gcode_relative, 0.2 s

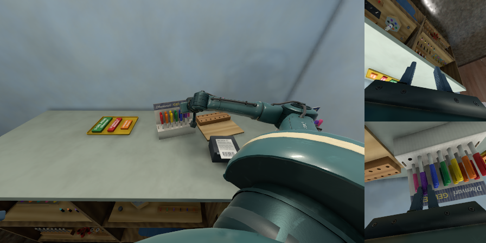R 525 -445 156, 72 -30 -62, 39 92 1, 12. L 467 244 139, 42 -7 -90, 17 99 0, 46. Base. Head -40 36. Camera 96 -56 494, 62 -52 -58, -64 -77 0

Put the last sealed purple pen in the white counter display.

T1 G91 G1 X0.3 Y0.2 Z-11.2 A0.0 B0.0 C0.0 S26.7
